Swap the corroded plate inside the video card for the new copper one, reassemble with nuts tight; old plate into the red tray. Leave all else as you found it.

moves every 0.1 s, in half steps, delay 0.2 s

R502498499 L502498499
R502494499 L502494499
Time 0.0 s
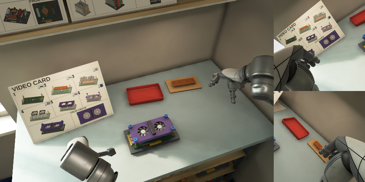C547 R587670405500600500455500589104t509490633i525612635m507613635r489613631e663680368 L451679335500600500545500411104t509510633i525388635m506387635r489387631e434672240

R500486497e497488500 L500486497e500490503
R500472497e497476500 L500472497e500476503
R502460496e498464501 L502460496e503464503
R503452497e497458503 L503452497e501458504
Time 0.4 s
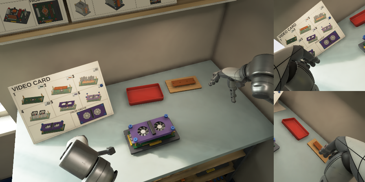C547 R587668405500600500455500589104t509490633i525612635m507613635r489613631e663678368 L451677336500600500545500411104t509510633i525388635m506387635r489387631e434671240

R502452499e494458502 L502450499e501460507
R502454499e496458501 L502454499e501460507
R502454499e497456500 L502454499e501458504
R500456497e497458500 L500454497e501458504
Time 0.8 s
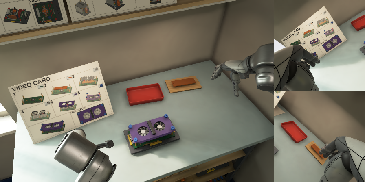C547 R587658405500600500455500589104t509490633i525612635m507613635r489613631e662669368 L451667335500600500545500411104t509510633i525388635m506387635r489387631e434662241

R500454497e497458500 L500454497e501458504
R502452499e496456501 L502454499e501458504
R502452499e498456501 L502452499e501456504
R502460496e498462501 L502460499e501462504
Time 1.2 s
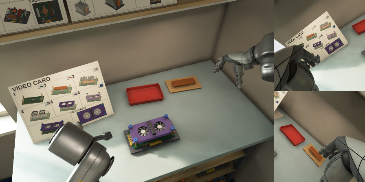C547 R587648405500600500455500589104t509490633i525612635m507613635r489613631e662659368 L451657335500600500545500411104t509510633i525388635m506387635r489387631e434652241

R502468496e497470500 L502468499e501470504
R502462499e497466500 L502462499e501466504
R502456499e497458500 L502454496e501460504
R502460499e500462500 L502460496e501462502
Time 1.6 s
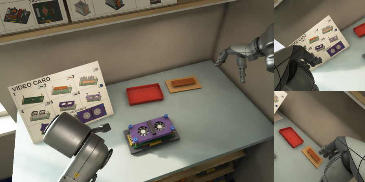C547 R587640405500600500455500589104t509490633i525612635m507613635r489613631e662651368 L451649336500600500545500411104t509510633i525388635m506387635r489387631e434643241

R502470496e502470499 L503472497e500470500
R500484497 L502484499e500482500
R502496499 Le501494504
hold
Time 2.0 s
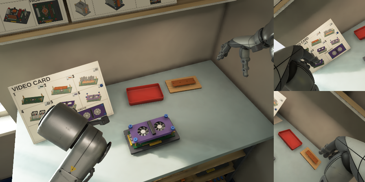C547 R587632405500600500455500589104t509490633i525612635m507613635r489613631e663642368 L451641335500600500545500411104t509510633i525388635m506387635r489387631e434635240

hold
hold
hold
hold
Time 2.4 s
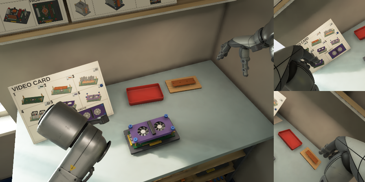C547 R587633405500600500455500589104t509490633i525612635m507613635r489613631e663642368 L451642336500600500545500411104t509510633i525388635m506387635r489387631e434634240

Lr499511501
Lr499545493
Li501500500r500563468
Lr501553444
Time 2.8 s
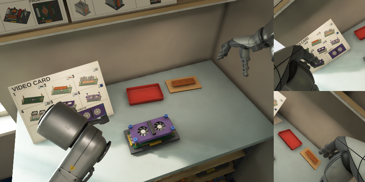C547 R587633405500600500455500589104t509490633i525612635m507613635r489613631e663642368 L451641335500600500545500411104t509510633i525388635m506387635r488395632e434634240

Lr502524451
hold
Lr500500492
Lr500499497
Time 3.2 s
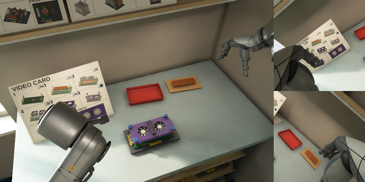C547 R587633405500600500455500589104t509490633i525612635m507613635r489613631e663642368 L451641335500600500545500411104t509510633i526388635m506387635r489457576e434634240

hold
Rr500489501
Rr499455493
Ri501500500r499437468
Rr500448443
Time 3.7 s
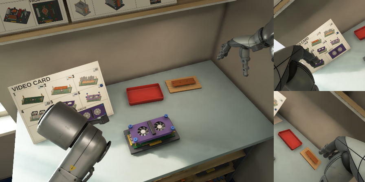C547 R587633405500600500455500589104t509490633i525612635m507613635r489610632e663642368 L451641335500600500545500411104t509510633i526388635m506387635r489456571e434634240

Rr500477450
hold
Rr501500492
hold
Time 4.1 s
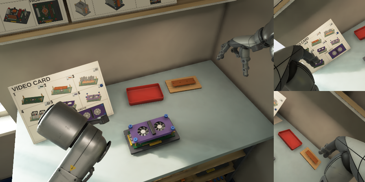C547 R587632405500600500455500589104t509490633i526612635m507613635r488543579e663642368 L451641335500600500545500411104t509510633i526388635m506387635r489456571e434634240

R487486490e495482504 L500484497
R465468479e489450509 L500464497
R449452472e483422511 L502446496
R440446467 L502436496
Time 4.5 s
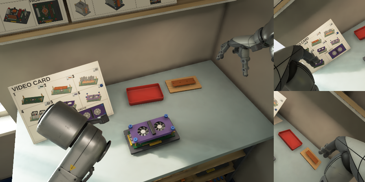C547 R586632405500600500455500589104t509490633i526612635m507613635r489543571e663640368 L451640336500600500545500411104t509510633i526388635m506387635r489456571e434633240

R442448467e478410505 L500438497e505462516
R450456471e492404496 L502450499e503456507
R472466479e492440496 L503466497e502464499
R490484490e494482499 L503484497
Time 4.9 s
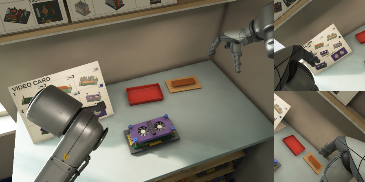C547 R573621398501600500455500589104t509490633i526612635m507613635r489543571e658622370 L451628335500600500545500411104t509510633i526388635m506387635r489456571e434626243

Re500498500
hold
hold
hold
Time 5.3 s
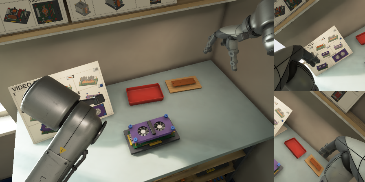C547 R569617396500600500455500589104t509490633i526612635m507613635r489543571e657614369 L451624335500600500545500411104t509510633i526388635m506387635r489456571e434621243

hold
R503496495 L503496495
L503496495
hold
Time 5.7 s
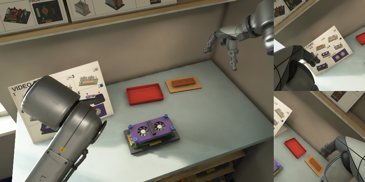C547 R569617396500600500455500589104t509490633i526612635m507613635r489543571e657614369 L451624335500600500545500411104t509510633i526388635m506387635r489456571e434621243

hold
hold
R499500498
R492502499504498502500
R480504504505494503500e491500502
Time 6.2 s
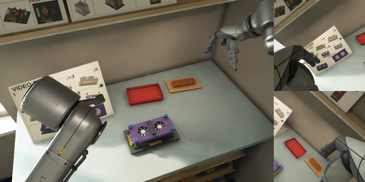C547 R569617396500600500455500589104t509490633i526612635m507613635r489543571e657614369 L451624335500600500545500411104t509510633i526388635m506387635r489456571e434621242

R469510507508492504500e493494501
R459514510512490506500e491496502
R448518512513484507500e491496502
R440522512516480507500e488494502
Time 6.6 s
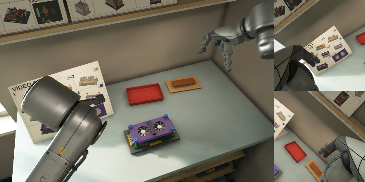C547 R564619397498600505451495587104t509490633i526612635m507613635r489543571e656613370 L451624335500600500545500411104t509510633i526388635m506387635r489456571e434621243

R435528512520478509500e488496502
R428536510525472508500e487498503
R424546505526468507500e487498503
R429562501525464505500e491500502
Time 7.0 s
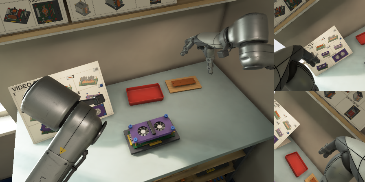C547 R549625401492598517438482577104t509490633i526612635m507613635r489543571e654611370 L451624335500600500545500411104t509510633i526388635m506387635r489456571e434621243

R441586497525460503500e497510503
R458614493526456500500e504518502
R475638482526452497500e514526501
R483640463527444496500e507528502
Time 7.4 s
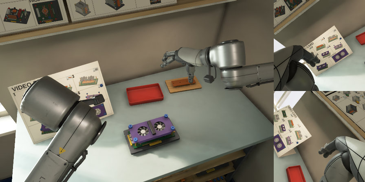C547 R534641402484593532420469552104t509490633i526612635m506613635r489543571e652611370 L451624335500600500545500411104t509510633i526388635m506387635r489456571e434621243

R478612441532432495500e500518503
R464574421536420494500e483502504
R455542403542410492500e464478503
R457524393548402487500e450458502
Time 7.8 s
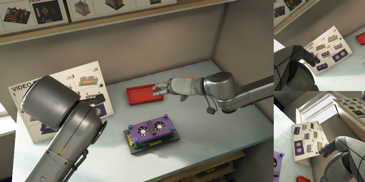C547 R527667393471585543406466503104t509490633i526612635m506613635r489543571e653614371 L452624335500600500545500411104t509510633i526388635m506387635r489456571e434621242

R474524395551398477500
R503536408552400463500e437442495
R533548430550404454500e434438489
R560556459548410445500e435442486
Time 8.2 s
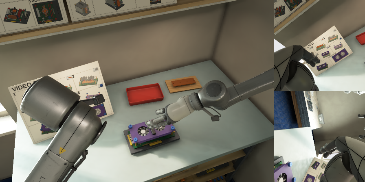C547 R519673371448574544429492430104t509490633i526612635m506613635r489543571e644606371 L451624335500600500545500411104t509510633i526388635m506387635r489456571e434621242

R576550480540416442500
R587540494533422440500
R587524496525428441500
R581508496514434445500
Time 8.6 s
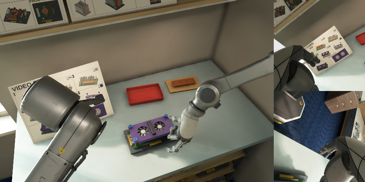C547 R532685363451579536493538408104t509490633i526612635m506613635r489543571e632593368 L451624335500600500545500411104t509510633i526388635m506387635r489456571e434621243

R575496491504440448500
R567488487498446453500
R559482483492452458500
R550476482488458463500
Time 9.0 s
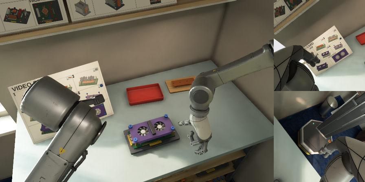C547 R550687361468592524551538423104t509490633i526612635m506613635r489543571e622585364 L451624335500600500545500411104t509510633i526388635m506387635r489456571e434621243

R544474485486464467500e460492489
R537474485487470472500e464490488
R530476486487476477500e470496491
R522482490489482480500e476502496
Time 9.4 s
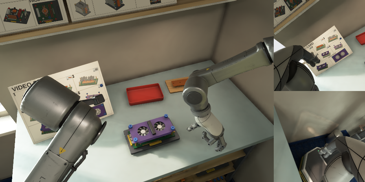C547 R561682357488599508580515441104t509490633i526612635m506613635r489543571e615582361 L451624335500600500545500411104t509510633i526388635m506387635r489456571e434621243

R518486493493488488500e482502497
R512490496497492493500e489502499
Re492504499
R503498497499500498500
